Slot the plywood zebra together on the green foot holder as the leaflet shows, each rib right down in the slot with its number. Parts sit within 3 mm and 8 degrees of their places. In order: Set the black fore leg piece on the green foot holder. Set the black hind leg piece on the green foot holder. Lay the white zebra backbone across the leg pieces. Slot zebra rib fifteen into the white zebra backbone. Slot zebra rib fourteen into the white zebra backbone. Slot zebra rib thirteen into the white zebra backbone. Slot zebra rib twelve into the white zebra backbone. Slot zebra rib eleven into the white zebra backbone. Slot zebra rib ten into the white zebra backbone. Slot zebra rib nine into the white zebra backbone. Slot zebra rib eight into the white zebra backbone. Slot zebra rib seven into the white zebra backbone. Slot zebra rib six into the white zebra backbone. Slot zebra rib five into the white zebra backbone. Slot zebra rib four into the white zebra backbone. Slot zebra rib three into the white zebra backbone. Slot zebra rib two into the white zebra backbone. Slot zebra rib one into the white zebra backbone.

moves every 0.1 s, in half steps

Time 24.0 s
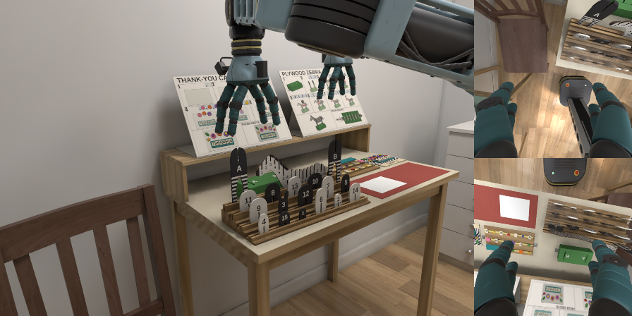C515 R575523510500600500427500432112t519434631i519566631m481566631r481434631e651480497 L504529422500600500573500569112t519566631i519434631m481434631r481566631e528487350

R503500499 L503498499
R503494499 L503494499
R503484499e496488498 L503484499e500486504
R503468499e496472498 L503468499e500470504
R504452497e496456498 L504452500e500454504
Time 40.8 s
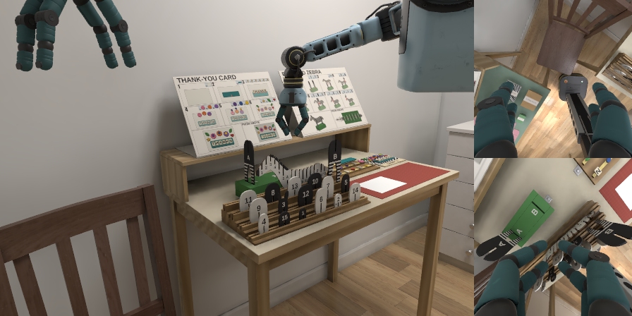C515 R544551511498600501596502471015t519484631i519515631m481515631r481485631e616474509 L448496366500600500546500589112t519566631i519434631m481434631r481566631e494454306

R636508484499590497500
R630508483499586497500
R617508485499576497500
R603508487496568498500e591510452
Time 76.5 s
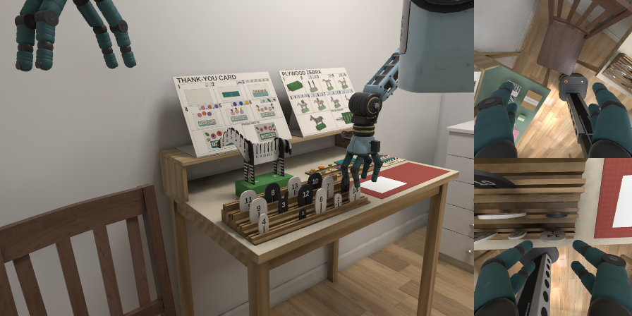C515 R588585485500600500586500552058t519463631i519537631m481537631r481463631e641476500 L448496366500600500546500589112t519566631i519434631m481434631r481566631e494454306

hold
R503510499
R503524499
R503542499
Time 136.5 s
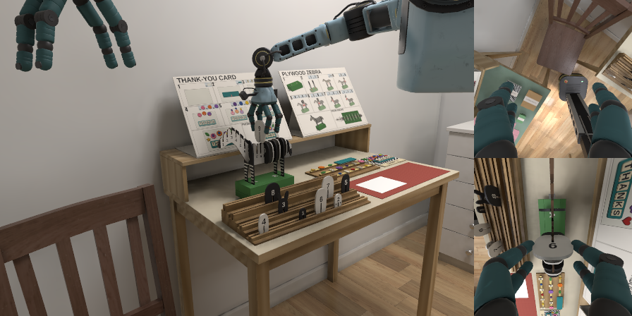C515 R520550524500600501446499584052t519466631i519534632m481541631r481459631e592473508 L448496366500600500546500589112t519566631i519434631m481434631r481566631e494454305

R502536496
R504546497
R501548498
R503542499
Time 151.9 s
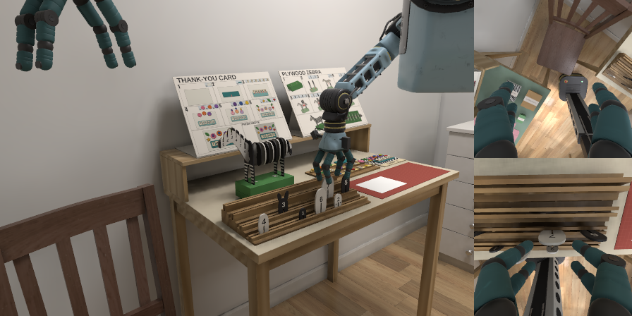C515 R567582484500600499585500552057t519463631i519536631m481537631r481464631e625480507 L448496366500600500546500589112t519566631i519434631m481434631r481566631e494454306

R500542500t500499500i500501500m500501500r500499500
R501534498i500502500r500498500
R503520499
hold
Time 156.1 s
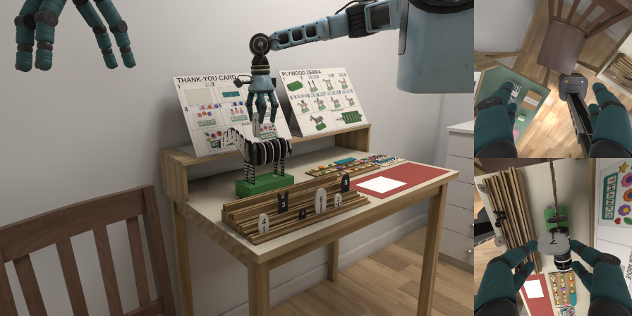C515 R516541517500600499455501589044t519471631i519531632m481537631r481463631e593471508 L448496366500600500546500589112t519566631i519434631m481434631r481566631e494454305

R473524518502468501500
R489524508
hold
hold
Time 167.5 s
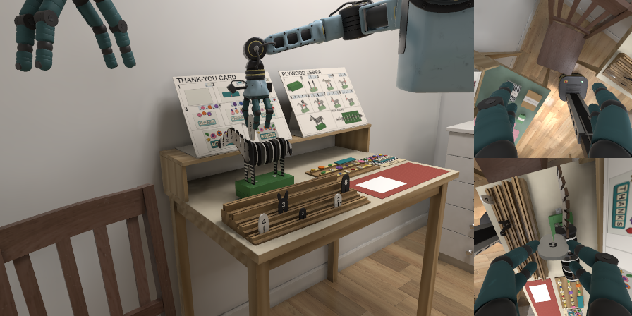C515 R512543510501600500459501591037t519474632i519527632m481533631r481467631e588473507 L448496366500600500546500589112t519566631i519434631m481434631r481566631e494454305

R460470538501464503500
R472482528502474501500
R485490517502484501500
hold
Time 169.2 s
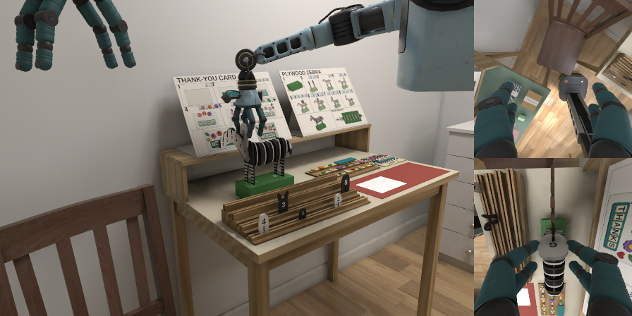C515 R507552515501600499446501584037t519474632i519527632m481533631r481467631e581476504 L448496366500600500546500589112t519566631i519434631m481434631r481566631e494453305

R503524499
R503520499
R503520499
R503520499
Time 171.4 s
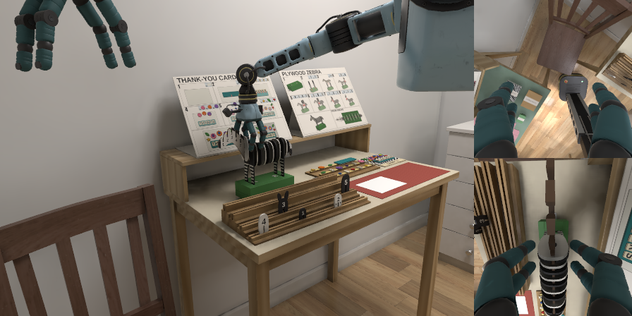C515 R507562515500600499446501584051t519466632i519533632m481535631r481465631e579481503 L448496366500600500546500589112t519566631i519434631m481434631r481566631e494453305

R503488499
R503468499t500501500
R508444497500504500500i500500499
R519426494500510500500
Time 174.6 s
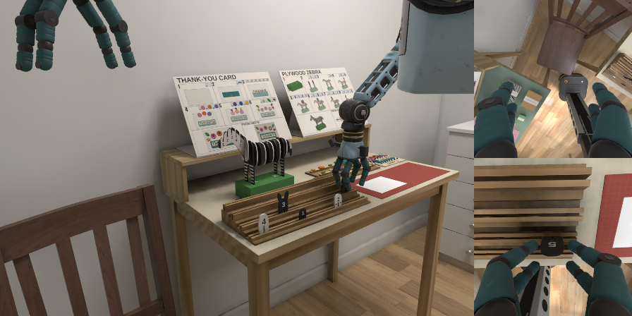C515 R584591495500600500585500552043t519470631i519529631m481529631r481470631e635479503 L448496366500600500546500589112t519566631i519434631m481434631r481566631e494454306

Rr500499500
hold
hold
hold
R501500498t500507500i500496500
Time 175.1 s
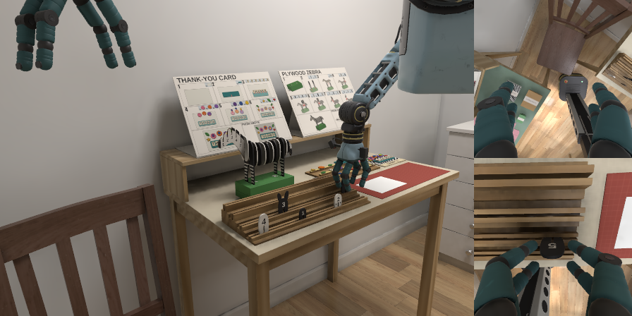C515 R584592495500600500586500552043t519470631i519530631m481530631r481470631e634480503 L448496366500600500546500589112t519566631i519434631m481434631r481566631e494454306

hold
Rt500506500
Ri500496500
Ri500496500
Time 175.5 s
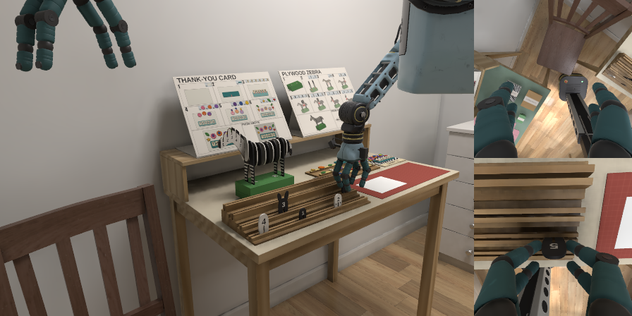C515 R584592495500600500586500552033t519477631i519526631m481530631r481470631e634480503 L448496366500600500546500589112t519566631i519434631m481434631r481566631e494454306

Ri500497501
Rt500502500i500497501
Rt500503500
Rt500504500i500495500
Ri500494499
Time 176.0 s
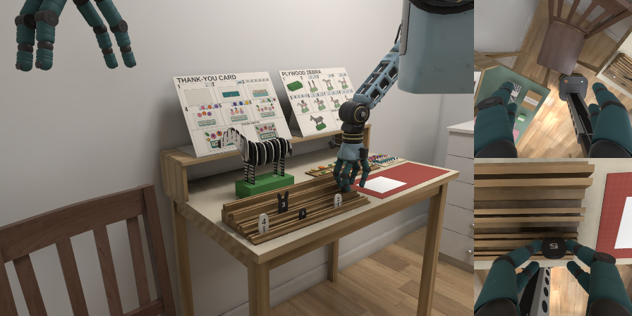C515 R584592495500600500586500552031t519478631i519525632m481530631r481470631e634480503 L448496366500600500546500589112t519566631i519434631m481434631r481566631e494454306

Ri500492498
hold
hold
R503482499
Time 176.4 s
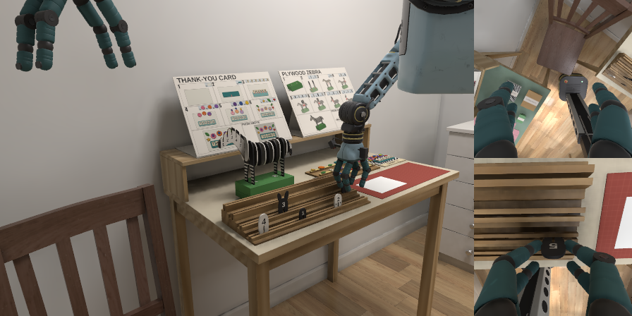C515 R584592495500600500586500552031t519477632i519524632m481530631r481470631e634480503 L448496366500600500546500589112t519566631i519434631m481434631r481566631e494454306

R497462501500498500500
R476444503500484500500
R448434510500468500500
R413426517500448500500
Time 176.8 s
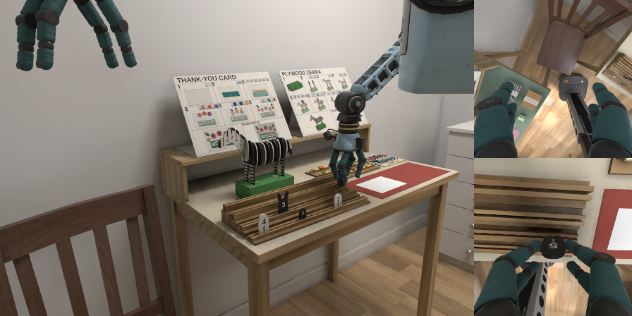C515 R579583496500600500580500560031t519477632i519524632m481530631r481470631e637478502 L448496366500600500546500589112t519566631i519434631m481434631r481566631e494454306

R388420522500434500500
R372416527500426500500
R365412528500422500500
R362410529500420500500
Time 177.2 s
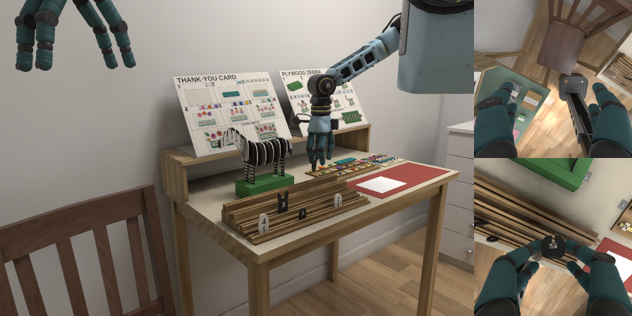C515 R558570501501600500548500587031t519477632i519524632m481530631r481470631e628479506 L448496366500600500546500589112t519566631i519434631m481434631r481566631e494454306

R363410527500420500500
R361410526502420501500
R361412526502420501500e385484511
R363414527502420501500
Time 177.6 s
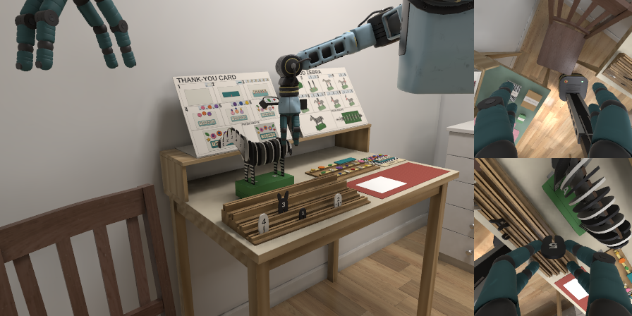C515 R535555505501600500505500600031t519477632i519524632m481530631r481470631e611478509 L448496366500600500546500589112t519566631i519434631m481434631r481566631e494454306

R368416527502422501500
R378424524501430503500
R391432521501438503500
R408444518501446503500
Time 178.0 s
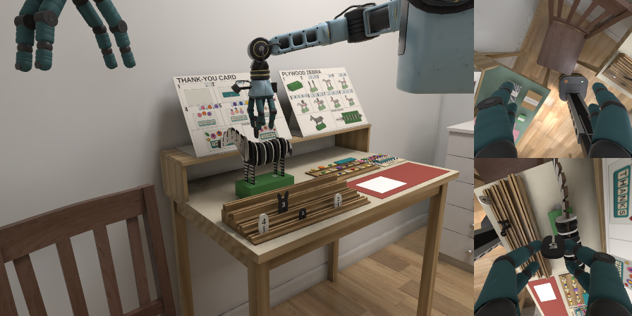C515 R515543510501600500466500594031t519477632i519524632m481530631r481470631e592475508 L448496366500600500546500589112t519566631i519434631m481434631r481566631e494454306

R423454515502454501500
R442468513502464501500
R455478509502474501500
R475488505
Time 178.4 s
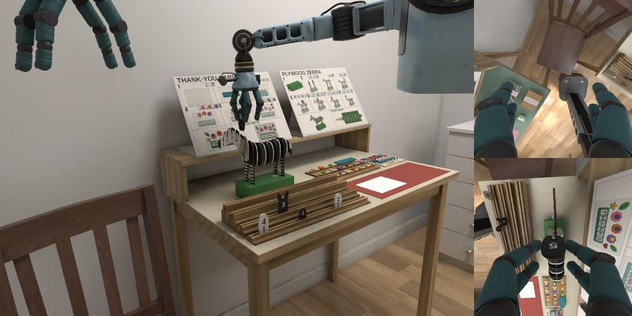C515 R505538512501600500448500586031t519477632i519524632m481530631r481470631e581474505 L448496366500600500546500589112t519566631i519434631m481434631r481566631e494454305

hold
hold
hold
hold
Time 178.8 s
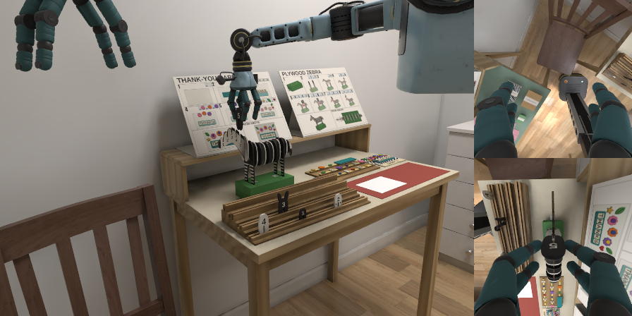C515 R504537512500600501446499584031t519477632i519524632m481530631r481470631e580473504 L448496366500600500546500589112t519566631i519434631m481434631r481566631e494454305

hold
R500504500498500499500
R500510500
R502518501
R503526499
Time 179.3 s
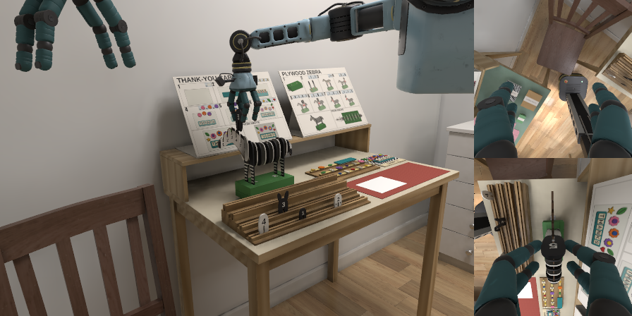C515 R503538512501600500446500584031t519477632i519524632m481530631r481470631e579474504 L448496366500600500546500589112t519566631i519434631m481434631r481566631e494454305

R503532499
R504534497
R503534499
R503534499
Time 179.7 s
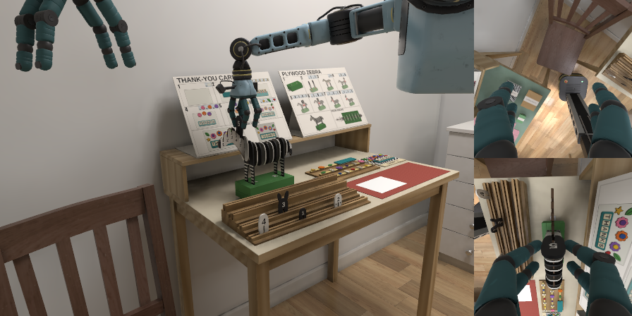C515 R503544512501600500446500584031t519477632i519524632m481530631r481470631e579476503 L448496366500600500546500589112t519566631i519434631m481434631r481566631e494454305

R503532499
R501528498
R503524499
R503522499
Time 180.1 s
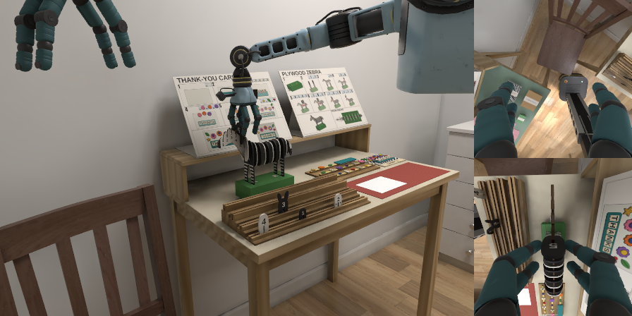C515 R503549512501600500446501584031t519477632i519524632m481530631r481470631e578478503 L448496366500600500546500589112t519566631i519434631m481434631r481566631e494454305

R504522500
R503522499
R503522499
R503522499
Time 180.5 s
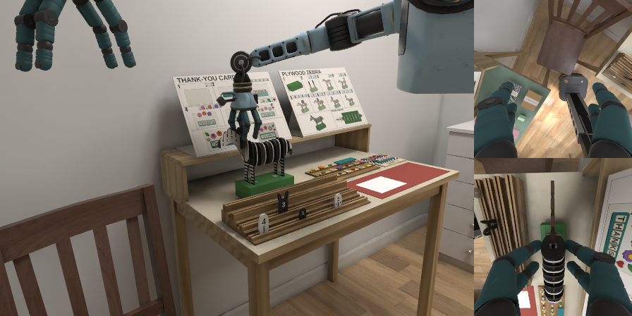C515 R503553512501600500446500584031t519477632i519524632m481530631r481470631e577480503 L448496366500600500546500589112t519566631i519434631m481434631r481566631e494454305

R503520499
R503514499
R503508499
hold
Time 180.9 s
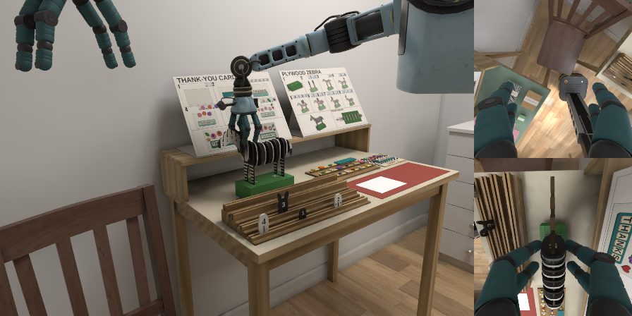C515 R503556512501600500446500584031t519477632i519524632m481530631r481470631e577481502 L448496366500600500546500589112t519566631i519434631m481434631r481566631e494454305

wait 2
Rt500500499i500497499
Rt500500499i500499500
Rt500499500i500501500m500501500r500499500
Rt500498500i500504500m500504500r500496500
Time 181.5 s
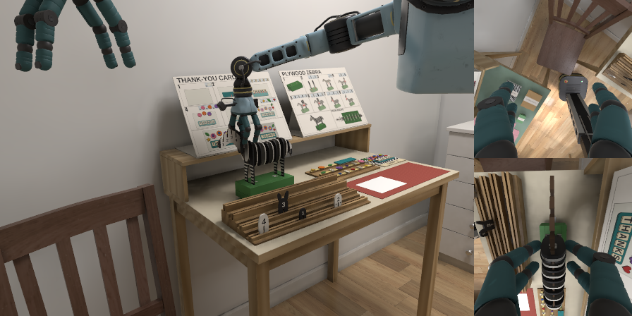C515 R503556512501600500446500584033t519476631i519525632m481530631r481470631e577481502 L448496366500600500546500589112t519566631i519434631m481434631r481566631e494454305

Rt500496500i500505500m500505500r500495500
Rt500495500i500505500m500501500r500499500
Rt500495500m500497500r500503500
Rt500497500i500502499m500497500
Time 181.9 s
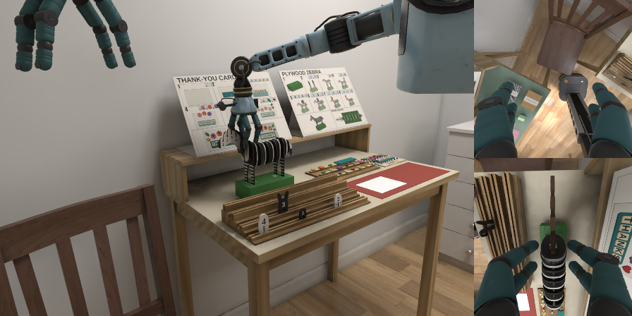C515 R503556512501600500446500584043t519471631i519530632m481532631r481467631e577481502 L448496366500600500546500589112t519566631i519434631m481434631r481566631e494454305

R503488499t500499500
R504470497i500500499
R504442497500502500500
R504418497500508500500
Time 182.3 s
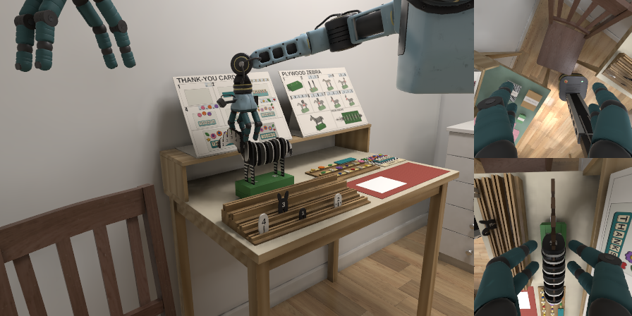C515 R504553512501600500446500584045t519470631i519530631m481531631r481470631e578480503 L448496366500600500546500589112t519566631i519434631m481434631r481566631e494454305

R507414477498522499500e508460506
R510426440498542499500
R517462401500558500500
R522506377500570500500
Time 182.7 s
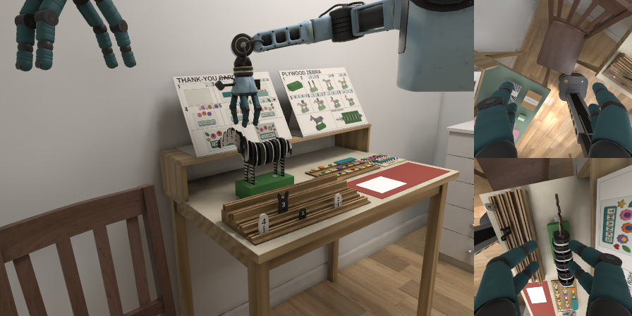C515 R505540505501600500463500593044t519470631i519530631m481531631r481470631e581474504 L448496366500600500546500589112t519566631i519434631m481434631r481566631e494453305

R523544366500574500500
R523568366498576499500
R524580369497576501500
R522586372497576501500
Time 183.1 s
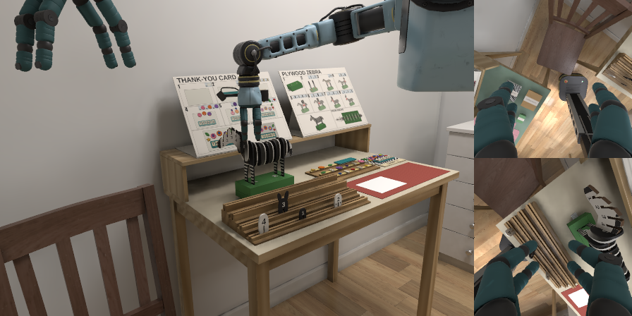C515 R508549483501600500505500600044t519470631i519530631m481531631r481470631e580477504 L448496366500600500546500589112t519566631i519434631m481434631r481566631e494454305

R523590375499576502500
R522592377499576502500
R522592381499574502500e452546467
R521590387497572501500
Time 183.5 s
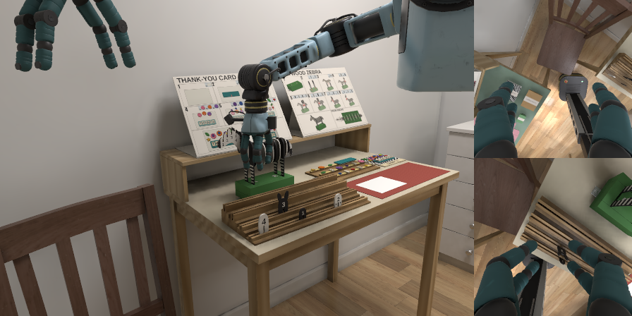C515 R511565463500600500546500589044t519470631i519530631m481531631r481470631e574484500 L448496366500600500546500589112t519566631i519434631m481434631r481566631e494454305

R519584400498566499500
R517576412500558500500
R516568425500550500500
R512558437499544502500
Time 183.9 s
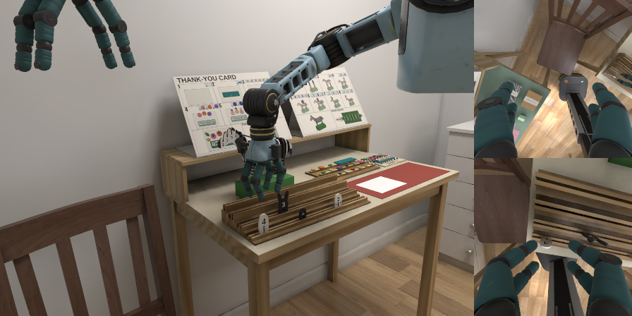C515 R513578448500600500574500568044t519470631i519530631m481531631r481470631e567492493 L448496366500600500546500589112t519566631i519434631m481434631r481566631e494454305

R510548449499536502500
R509538464499528502500
R507526477499518502500
hold
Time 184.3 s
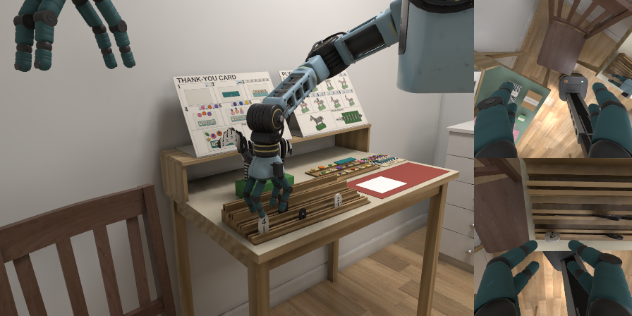C515 R515585440500600500584500553044t519470631i519530631m481531631r481470631e564498489 L448496366500600500546500589112t519566631i519434631m481434631r481566631e494454305

R502506496
hold
R502500501500500500500
hold
R504500502t500501500
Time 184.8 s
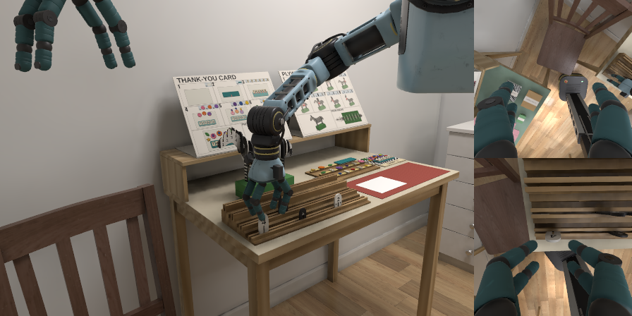C515 R515586440500600500585500552044t519470631i519530631m481531631r481470631e564498489 L448496366500600500546500589112t519566631i519434631m481434631r481566631e494454305

R504510502t500505499i500494499m500494499r500506499
R504522502t500503499i500497500m500497500r500503500
R503538499t500505499i500493499m500493499r500507499
R503548499t500500501i500500501m500500501r500500501
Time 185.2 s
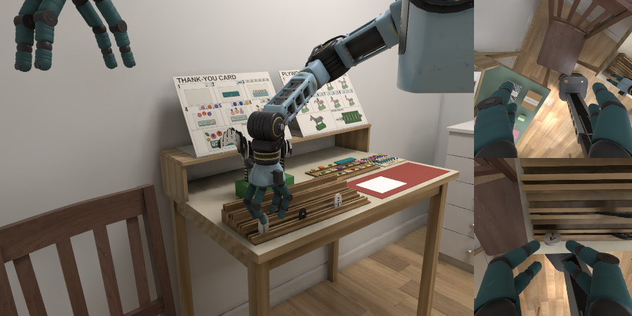C515 R515590440500600500585500552035t519474630i519525630m481525630r481475630e564500488 L448496366500600500546500589112t519566631i519434631m481434631r481566631e494454305

R503546499t500499501
R504536502
R502520501t500499500m500501500
Ri500501500r500499500
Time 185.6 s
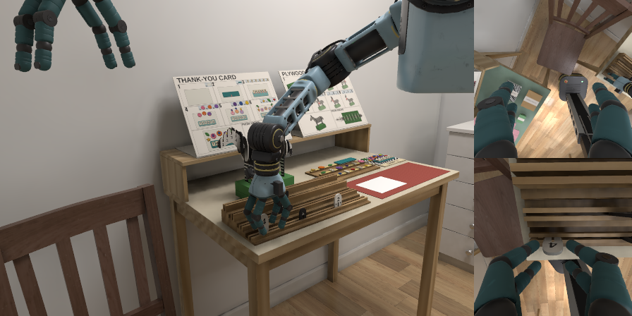C515 R515596440500600500585500552038t519473631i519527631m481527631r481473631e564503486 L448496366500600500546500589112t519566631i519434631m481434631r481566631e494454305

hold
R504500502
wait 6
Rt500508500i500495500
hold
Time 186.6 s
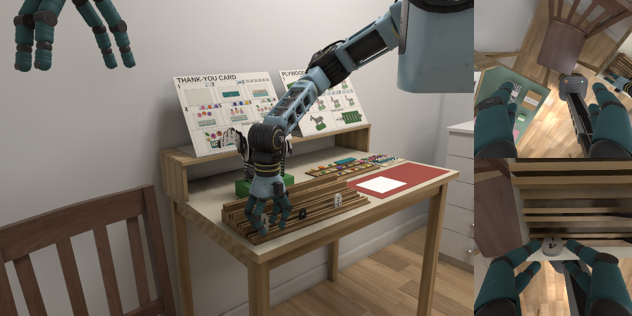C515 R515596440500600500585500552033t519476631i519526631m481527631r481472631e564503486 L448496366500600500546500589112t519566631i519434631m481434631r481566631e494454305

Ri500495500
Ri500495500
Ri500495500
Rt500502499i500495500
Rt500504499i500494500
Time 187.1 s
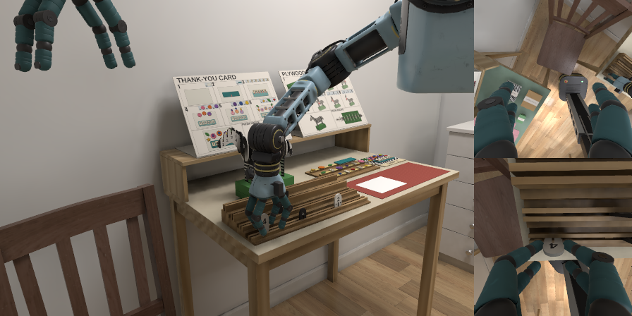C515 R515596440500600500585500552027t519479631i519522632m481527631r481472631e564503486 L448496366500600500546500589112t519566631i519434631m481434631r481566631e494454305

Rt500505498i500493499
Rt500505498i500492498
Rt500506498
hold
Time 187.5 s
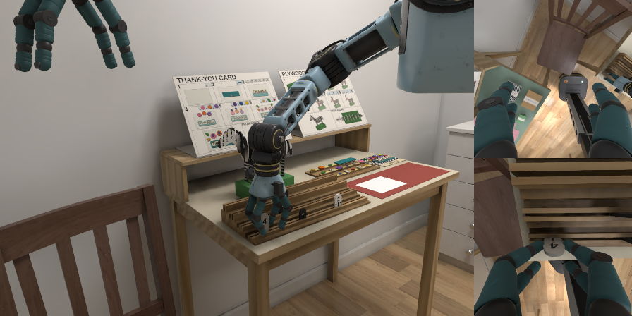C515 R515596440500600500585500552026t519480631i519522632m481527631r481472631e564503486 L448496366500600500546500589112t519566631i519434631m481434631r481566631e494454305

hold
R504482502
R502462505500498500500
R497438523500486500500
R493424546501468498500
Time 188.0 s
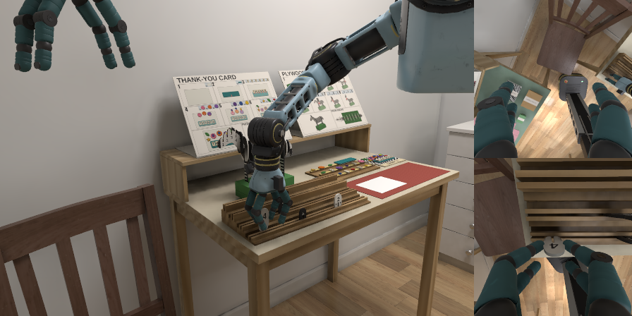C515 R514591441500600500584500554026t519480631i519522632m481527631r481472631e564501488 L448496366500600500546500589112t519566631i519434631m481434631r481566631e494454305

R488408572501448498500
R484396593502436496500
R480388606504426497500
R478384614504422497500
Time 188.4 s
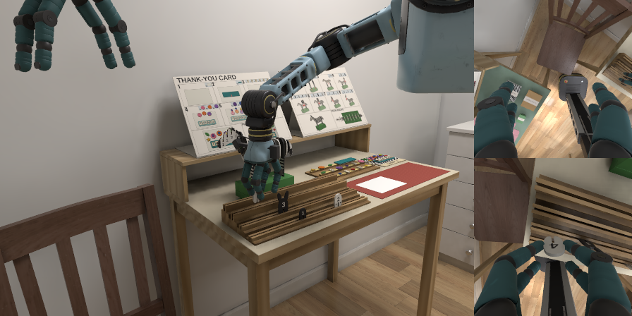C515 R512575454501600501563499578026t519480631i519522632m481527631r481472631e569490496 L448496366500600500546500589112t519566631i519434631m481434631r481566631e494454305

R479384617504420497500
R477384621504420497500
R478386623504418497500
R478388623503418499500
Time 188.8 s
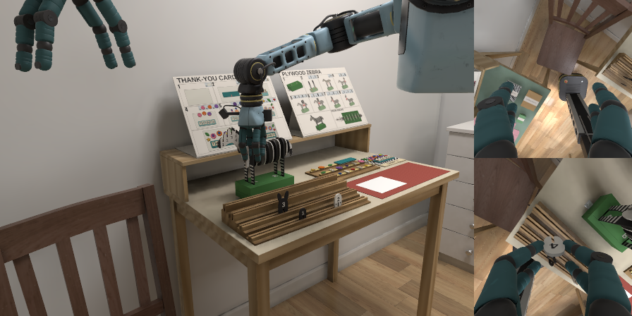C515 R508556474501600503522497598026t519480631i519522632m481527631r481472631e575480502 L448496366500600500546500589112t519566631i519434631m481434631r481566631e494454305

R479392622504420500500e524450514 Le498500504
R478398619504424500500
R479410613504430500500
R481426605504436500500
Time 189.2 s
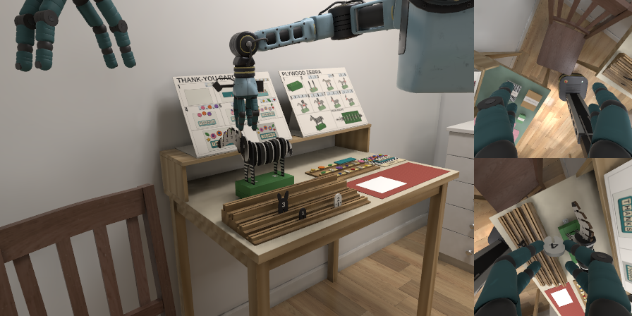C515 R504539494499600504478495597026t519480631i519522632m481527631r481472631e579472504 L448496366500600500546500589112t519566631i519434631m481434631r481566631e494454305

R484448593504446500500
R486470580504454502500
R491496558502464501500
R495516536502472501500
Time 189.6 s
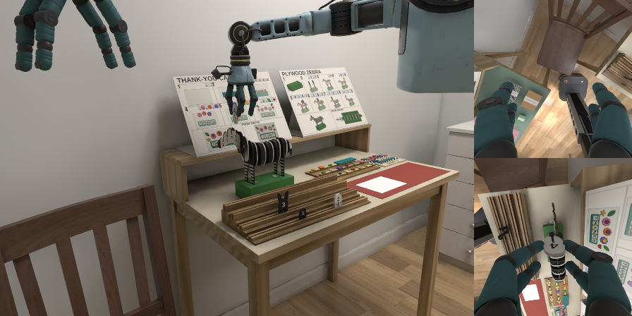C515 R501533508497600505452494587026t519480631i519522632m481527631r481472631e579471504 L448496366500600500546500589112t519566631i519434631m481434631r481566631e494454305

R501520516
R502512505
R502502501502498501500
hold
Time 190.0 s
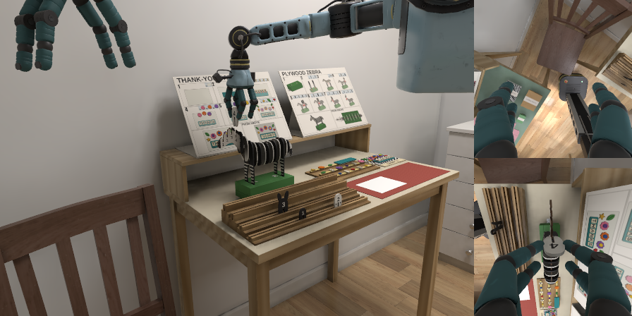C515 R501536511497600505446494584026t519480631i519522632m481527631r481472631e579472504 L448496366500600500546500589112t519566631i519434631m481434631r481566631e494454305

hold
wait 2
R502500496
hold
hold
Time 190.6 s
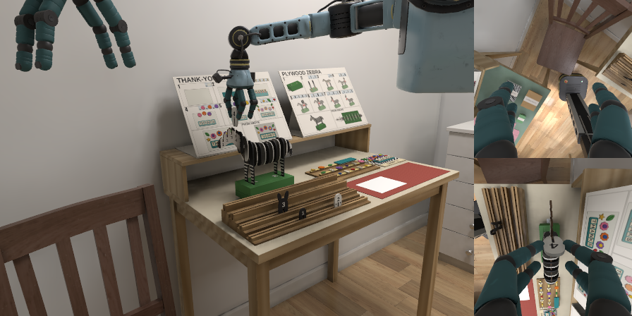C515 R500536510497600506446493584026t519480631i519522632m481527631r481472631e579472504 L448496366500600500546500589112t519566631i519434631m481434631r481566631e494454305

hold
R503502499
R503510499
R503522499
R503532499
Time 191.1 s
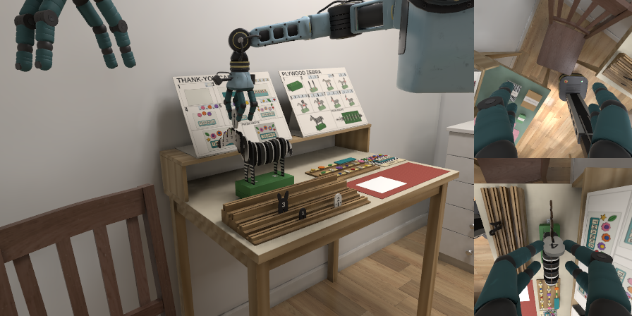C515 R500538510497600506446493584026t519480631i519522632m481527631r481472631e579472503 L448496366500600500546500589112t519566631i519434631m481434631r481566631e494454305

R503540499
R503540499
R503534499
R503528499
